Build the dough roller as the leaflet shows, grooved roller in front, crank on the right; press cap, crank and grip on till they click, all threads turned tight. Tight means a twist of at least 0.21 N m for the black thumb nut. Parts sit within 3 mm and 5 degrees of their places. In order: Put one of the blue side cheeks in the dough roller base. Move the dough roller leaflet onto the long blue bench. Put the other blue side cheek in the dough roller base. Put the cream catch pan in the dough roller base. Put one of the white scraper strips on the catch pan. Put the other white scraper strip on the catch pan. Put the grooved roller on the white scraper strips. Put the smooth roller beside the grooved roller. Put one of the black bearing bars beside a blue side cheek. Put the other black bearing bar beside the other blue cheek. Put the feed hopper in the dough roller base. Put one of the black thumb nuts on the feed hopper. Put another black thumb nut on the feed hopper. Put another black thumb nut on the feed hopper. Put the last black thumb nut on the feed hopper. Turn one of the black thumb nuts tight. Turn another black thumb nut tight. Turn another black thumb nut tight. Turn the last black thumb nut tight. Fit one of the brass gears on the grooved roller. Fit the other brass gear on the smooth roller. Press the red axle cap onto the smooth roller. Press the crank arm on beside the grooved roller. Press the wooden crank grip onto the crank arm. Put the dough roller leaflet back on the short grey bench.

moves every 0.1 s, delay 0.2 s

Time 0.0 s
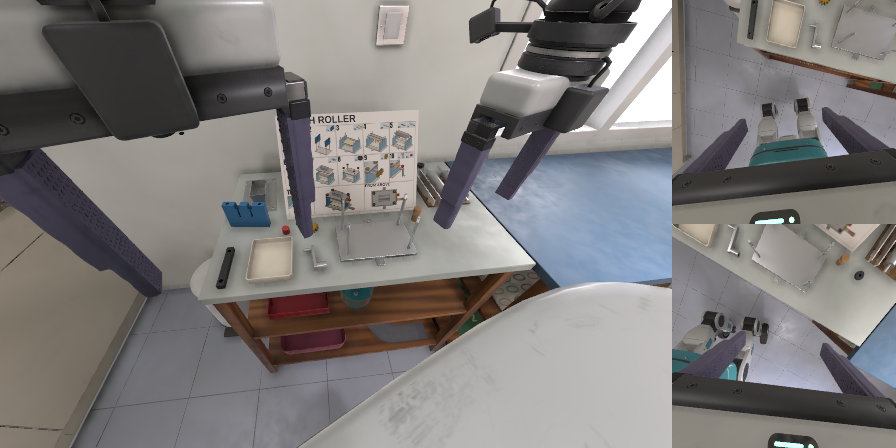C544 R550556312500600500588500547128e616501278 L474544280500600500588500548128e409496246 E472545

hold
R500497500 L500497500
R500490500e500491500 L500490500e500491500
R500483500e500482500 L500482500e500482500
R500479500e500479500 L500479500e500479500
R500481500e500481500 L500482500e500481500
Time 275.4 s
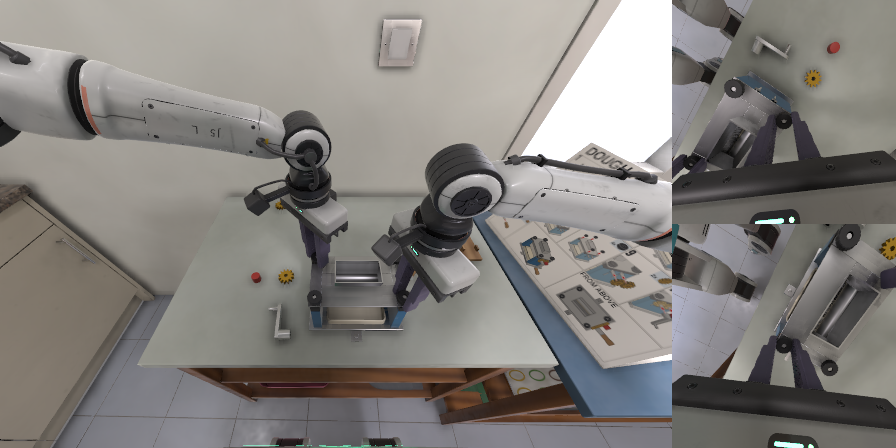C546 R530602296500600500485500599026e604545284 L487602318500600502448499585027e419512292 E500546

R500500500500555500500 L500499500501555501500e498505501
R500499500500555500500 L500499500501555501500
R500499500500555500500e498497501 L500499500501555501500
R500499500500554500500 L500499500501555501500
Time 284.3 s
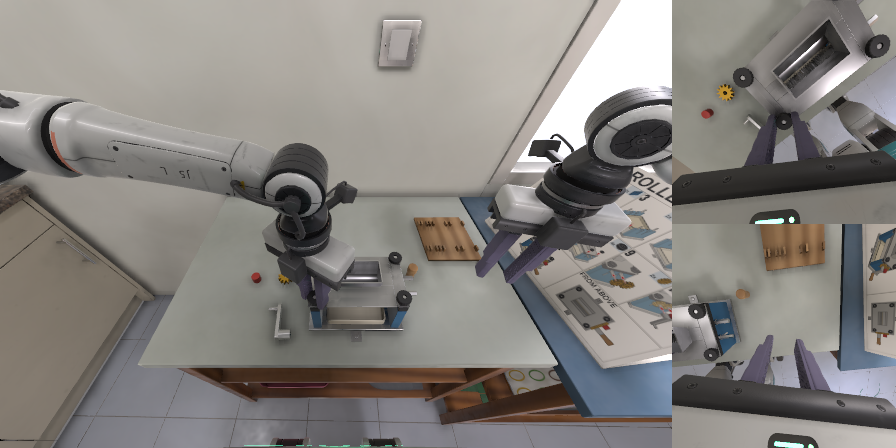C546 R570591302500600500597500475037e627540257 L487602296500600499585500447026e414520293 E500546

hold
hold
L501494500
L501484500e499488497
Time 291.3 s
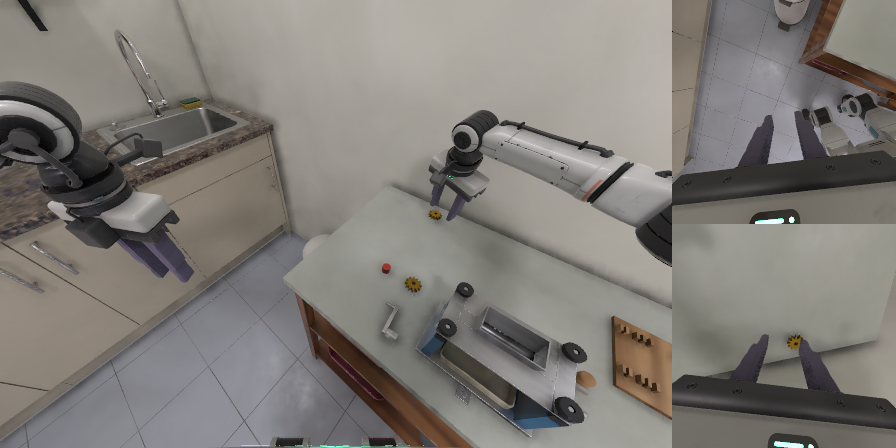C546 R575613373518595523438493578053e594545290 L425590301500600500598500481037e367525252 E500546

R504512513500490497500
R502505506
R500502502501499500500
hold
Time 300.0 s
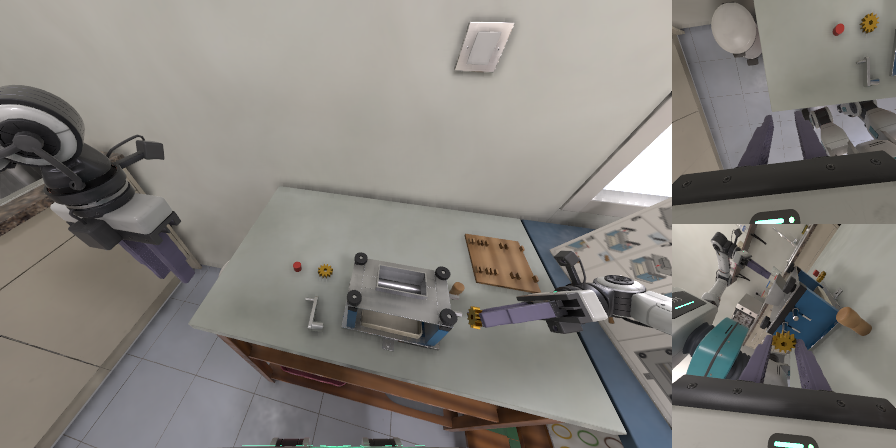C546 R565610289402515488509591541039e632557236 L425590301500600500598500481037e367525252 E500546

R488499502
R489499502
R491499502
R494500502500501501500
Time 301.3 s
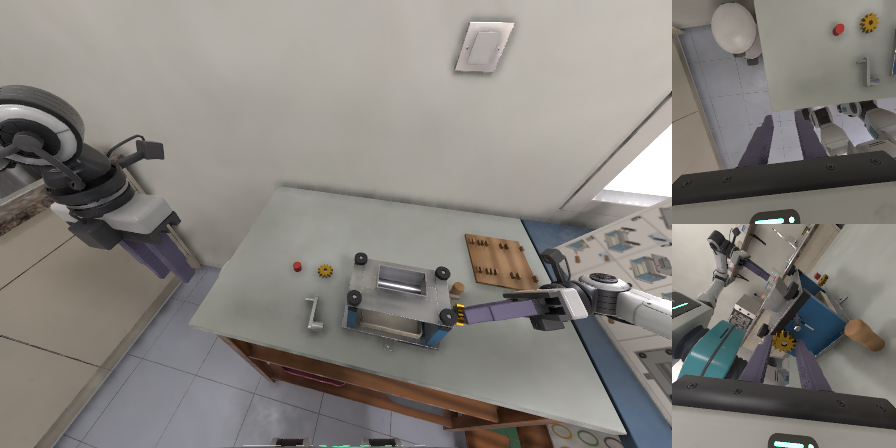C546 R557610291402516490510589545039e632557236 L425590301500600500598500481037e367525252 E500546

R492500502
R494500502
R496500501
hold
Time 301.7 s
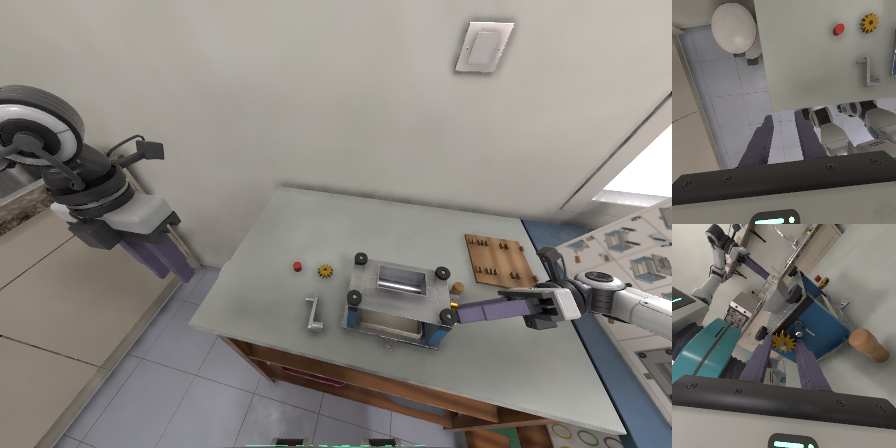C546 R554610292402517490510587548039e632558236 L425590301500600500598500481037e367525252 E500546

hold
hold
R500500500500500500510
R500500500500500500508
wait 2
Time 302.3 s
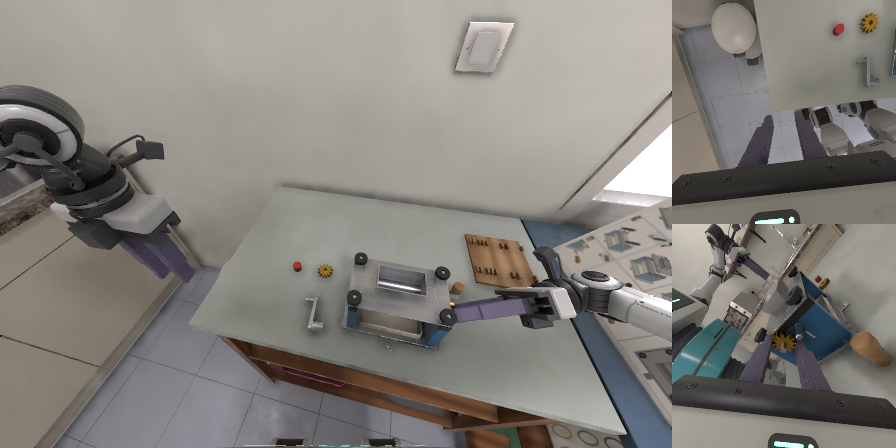C546 R553610292402517490510587548039e632558237 L425590301500600500598500481037e367525252 E500546

R506499500
R516497501
R517497502
R508498501
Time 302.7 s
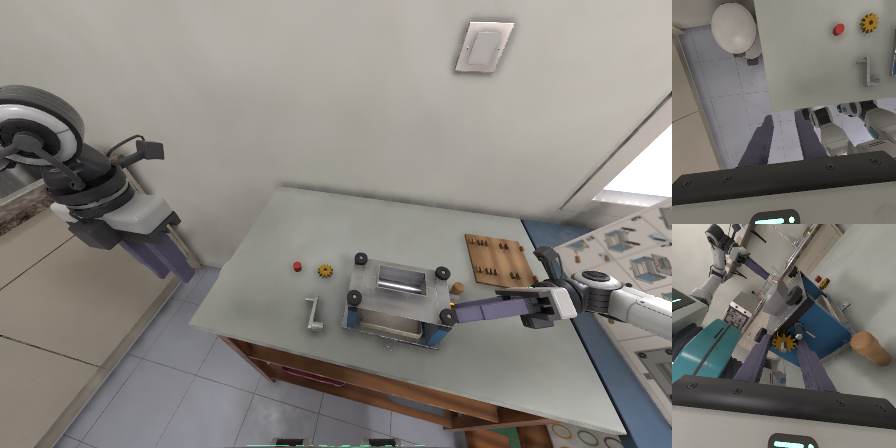C546 R555610292402517490510587548047e632557236 L425590301500600500598500481037e367525252 E500546

R501499500
R500500500
hold
R503499500
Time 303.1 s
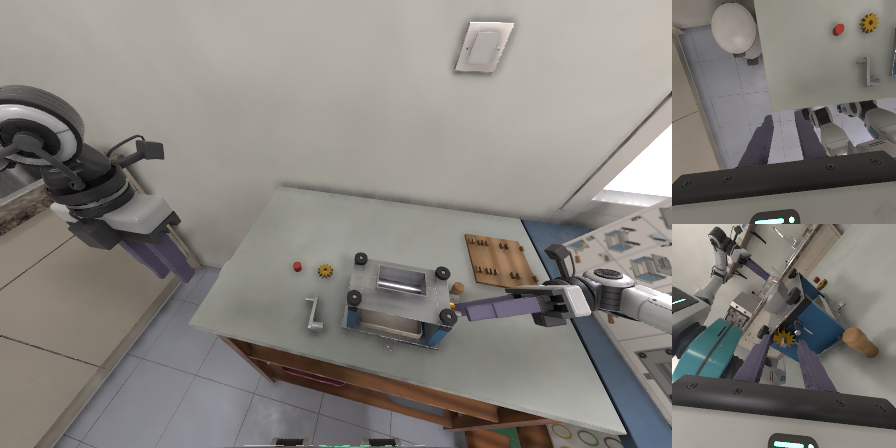C546 R558609292402517490510587548047e632557236 L425590301500600500598500481037e367525252 E500546

R508495501
R515487505502499498500
R522475510505499494500
R520466517509498489506
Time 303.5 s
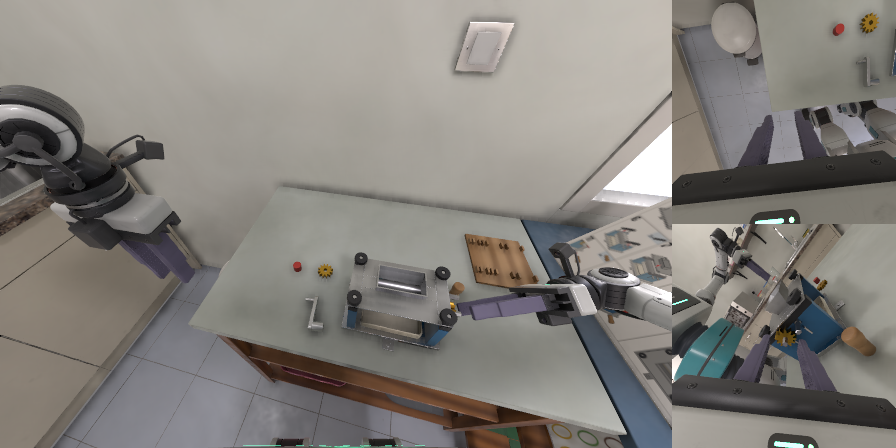C546 R562606293402518490511586549047e632555236 L425590301500600500598500481037e367525252 E500546

R510461526512497485500
R499459530513495482500
R490459529514494481500
R479465519514494482500
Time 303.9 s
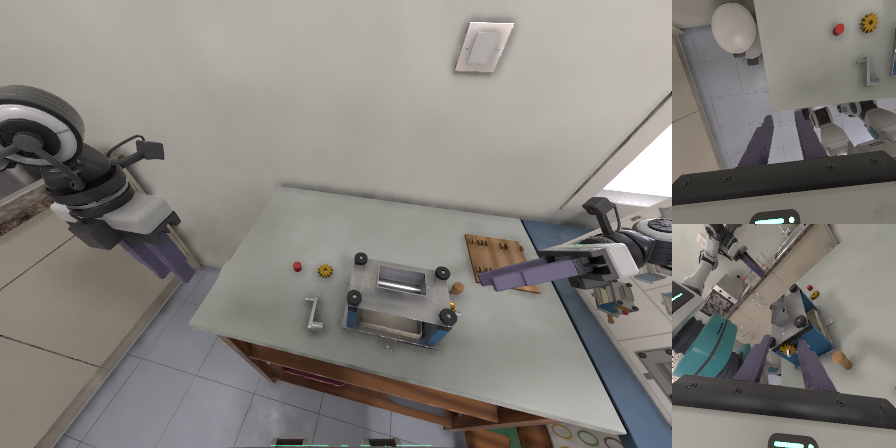C546 R567590304409541490526572564047e634548237 L425590301500600500598500481037e367525252 E500546

R469474504512494483500
R464490494510494486500
R461509491506496492500e498500508
R467518493503498497500
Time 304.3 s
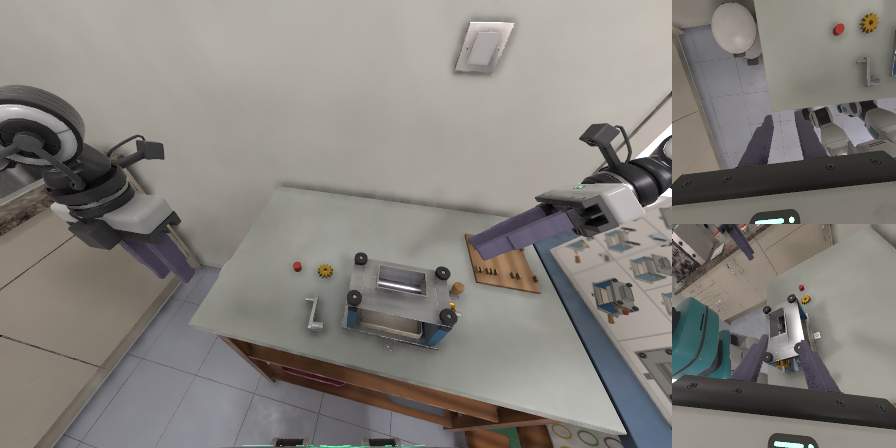C546 R555579307424565492535550579053e632547243 L425590301500600500598500481037e368525252 E500546

R479516496501499499500
R489510498
hold
hold
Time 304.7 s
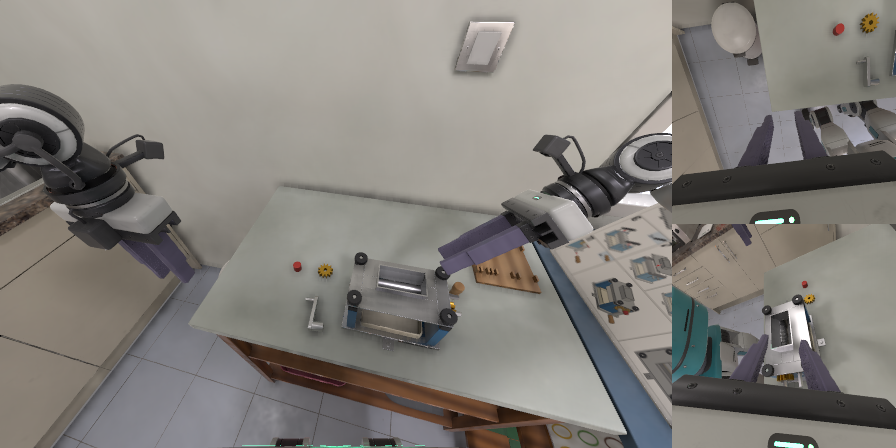C546 R544585305427568493535547581053e631548246 L425590301500600500598500481037e367525252 E500546

hold
B500500505
B500500519
R499500500 B500500537
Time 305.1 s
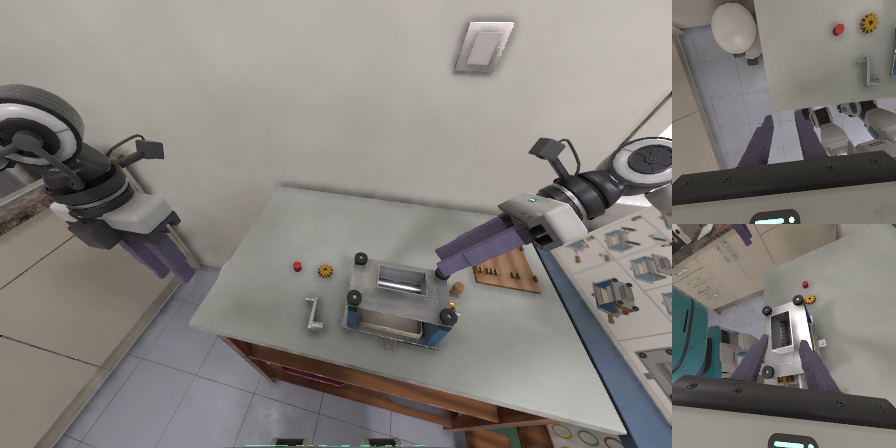C546 R544585305427568493535547581053e631548246 L425590301500600500598500481037e367525252 E500546

B500500550
L499500499 B500500553
L499500499 B500500548
R500500500 B500500535
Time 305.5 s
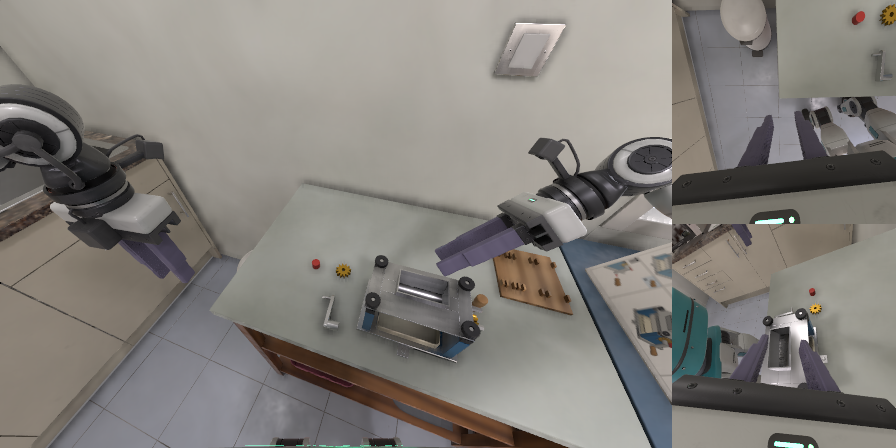C546 R544585305427568492535547581053e631549246 L425590301500600500598500481037e367525252 E500546

B500500517
R502500500 L502500501
hold
hold
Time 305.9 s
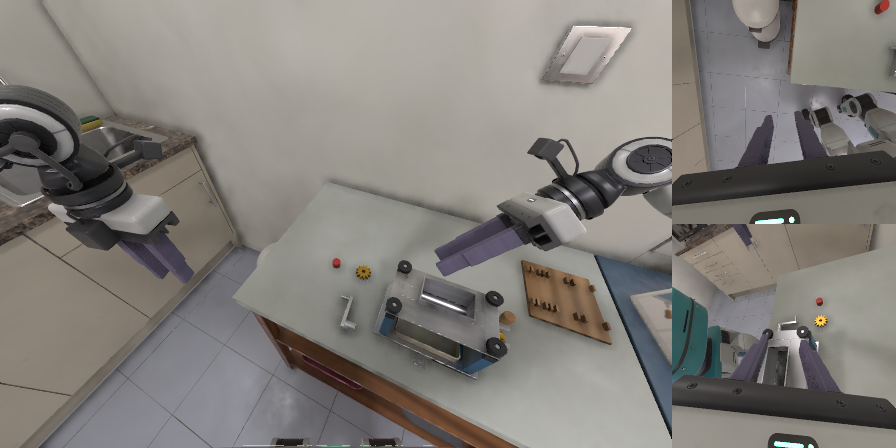C546 R544585305427568492535547581053e631549246 L425590301500600500598500481037e367525252 E500546

R499500500
hold
hold
R496504503502499497500
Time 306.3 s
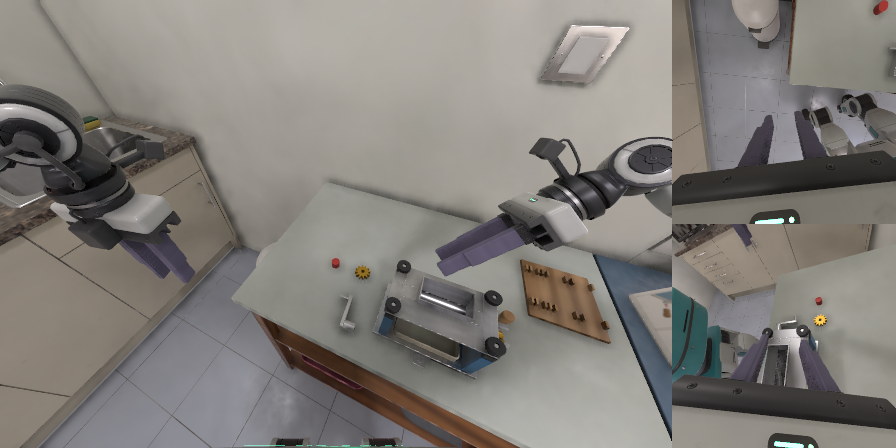C546 R544585305427568493535547581053e631549246 L425590301500600500598500481037e367525252 E500546

R490510507504497493500
R479517515507493487500
R469523523510489480500
R463525528512487476500
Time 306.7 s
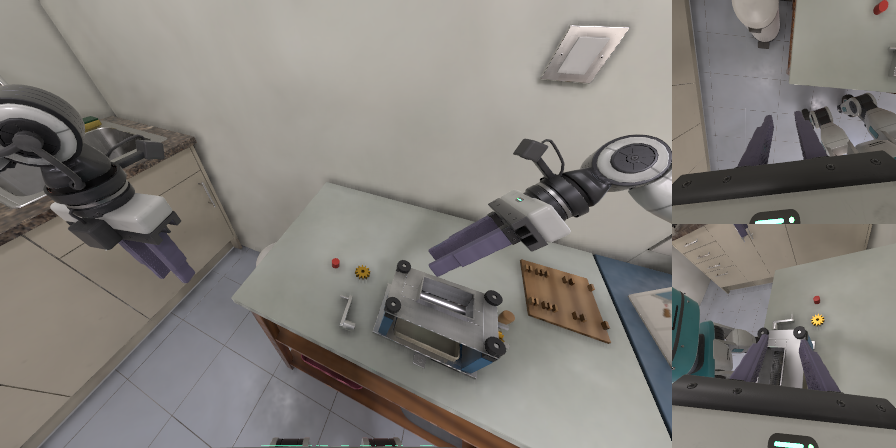C546 R539589309435576493535538586053e627552254 L425590301500600500598500481037e367525252 E500546

R461526530512485475500
R463531529510483474500
R468537526508483474500e434495551
R476542520507485476500e442498535
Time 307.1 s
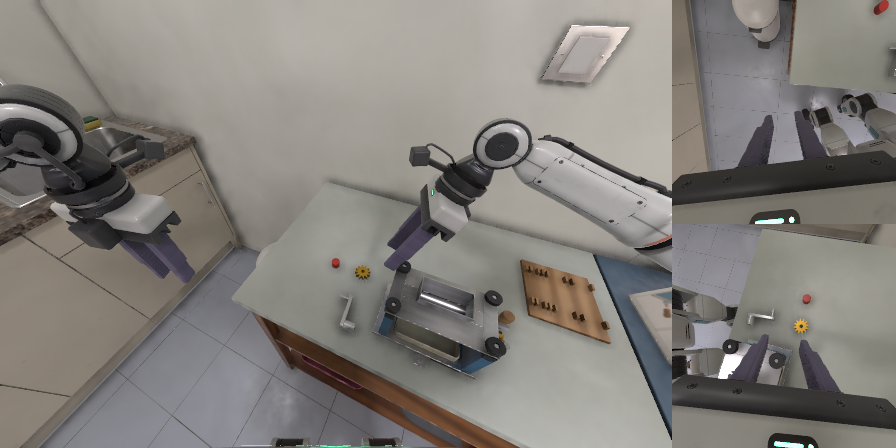C546 R522602321469595496522512597053e604554283 L425590301500600500598500481037e367525252 E500546

R485543514505487480500e452503522
R493533508503492488500
R498520503501496495500
R500510501
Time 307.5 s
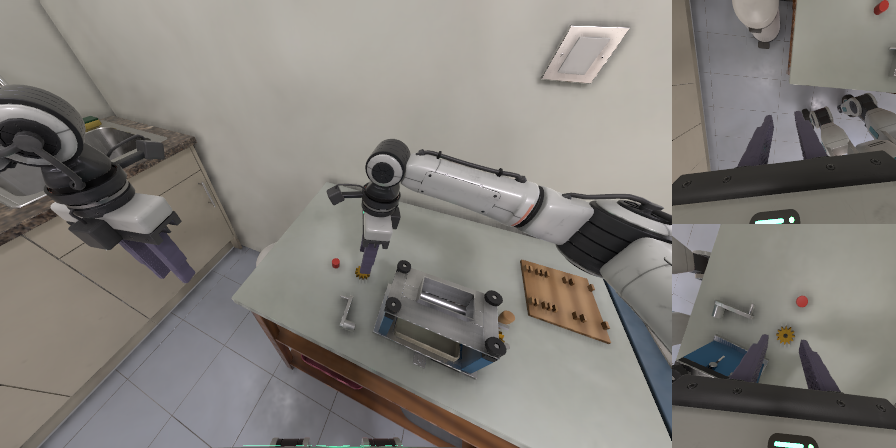C546 R515619328499600500505500600053e582555294 L425590301500600500598500481037e368525252 E500546

hold
hold
hold
R500502499500503500500
R500504499500507499500
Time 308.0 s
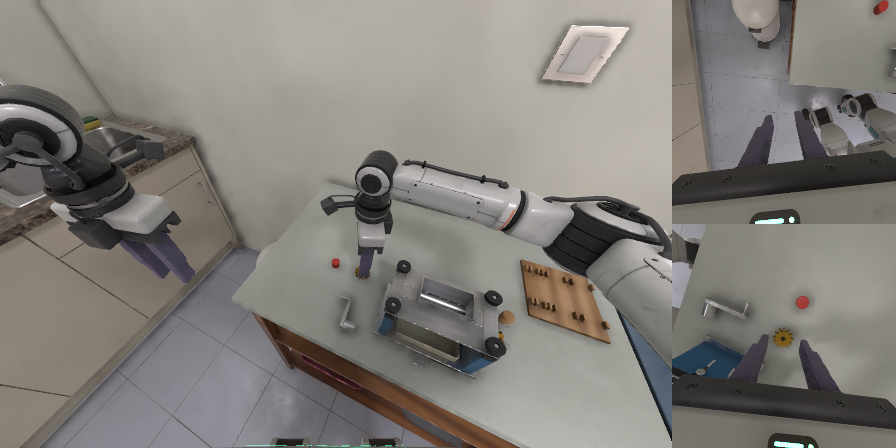C546 R514621328500600500504500600053e581556294 L425590301500600500598500481037e367525252 E500546

R500507499500512499500
R501510499500515500500
R502515500500512500500
R501519500501507500500
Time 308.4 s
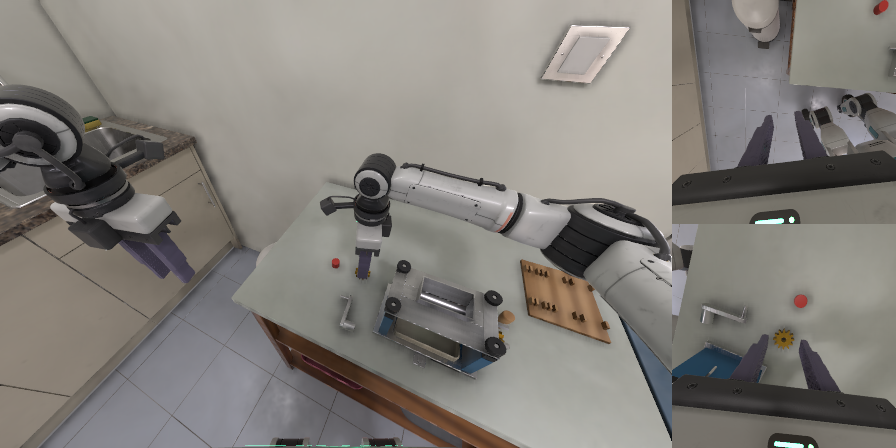C546 R514623328501600500517500598053e581558293 L425590301500600500598500481037e367525252 E500546

R500516499500503500500
R500509500500501500500
R500504500
hold
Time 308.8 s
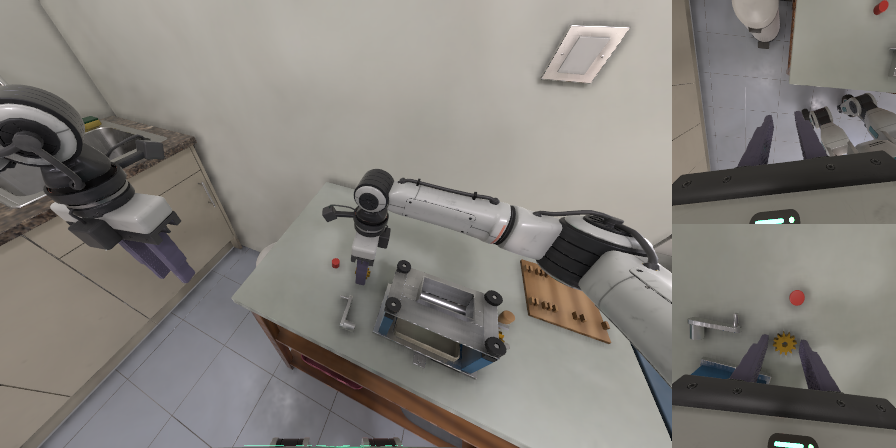C546 R515630327501600500527500596053e581561292 L425590301500600500598500481037e367525252 E500546

R500500500
hold
R500500501500500500460
R500500501500500500460
R500500500500500500460
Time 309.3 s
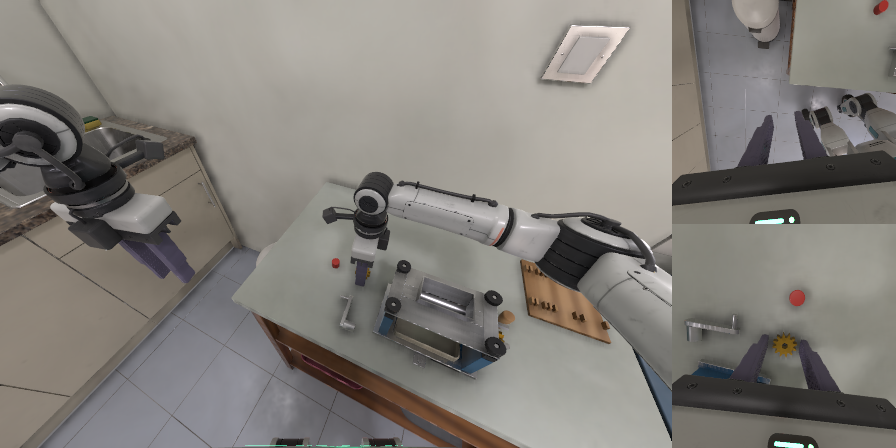C546 R515631328501600500527500596053e581561292 L425590301500600500598500481037e367525252 E500546

R500500500500500500460
hold
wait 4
R500494500500501501500
R500486499500502503500
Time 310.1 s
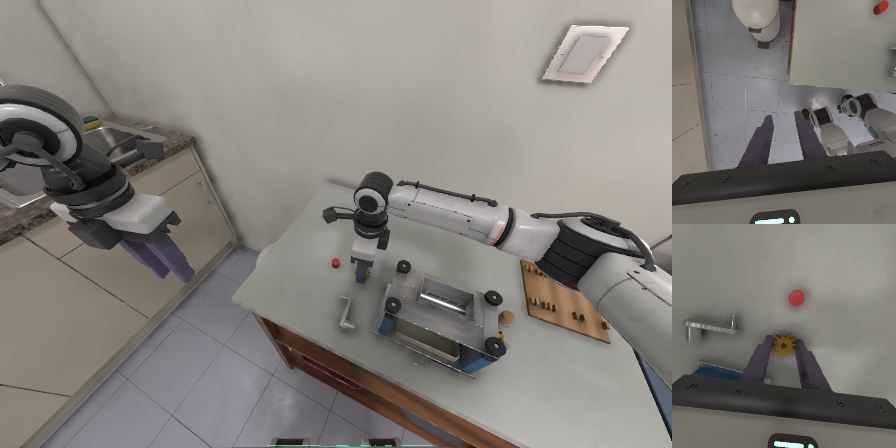C546 R515631328501600500527500596039e581561292 L425590301500600500598500481037e367525252 E500546

R500474499500506507500
R500462498499511513500
R502453497497515519500e536489487
R503449496495518524500
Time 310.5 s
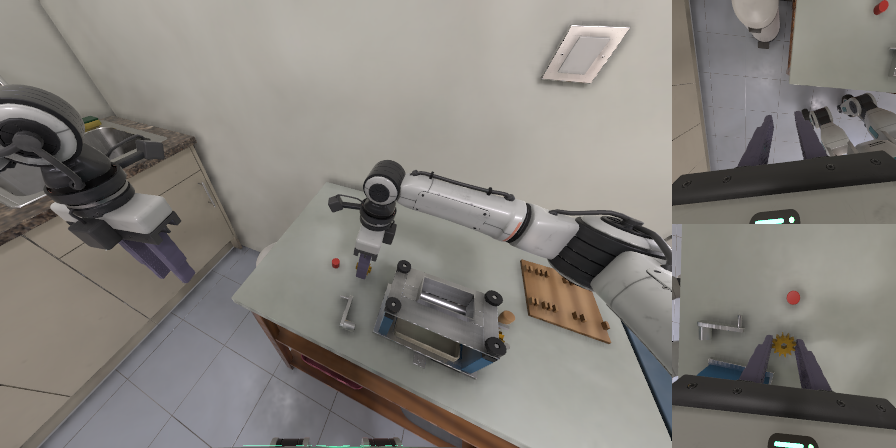C546 R515620327489599500536504593039e588559290 L425590301500600500598500481037e368525252 E500546

R506448494493520526500
R511451492491519526500
R520459489489518525500
R528468486487517525500
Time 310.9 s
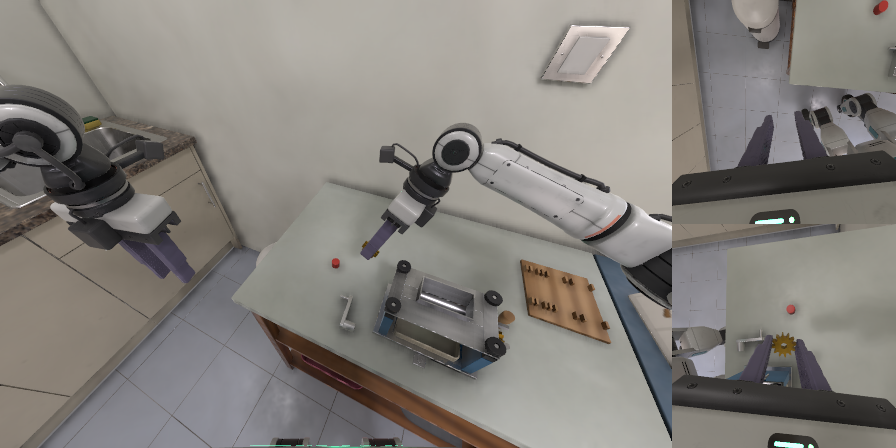C546 R518597325453588500555530578039e607557279 L425590301500600500598500481037e367525252 E500546

R532477484487514524500
R531484485488511521500
R522489489490508514500
R512493494494504508500
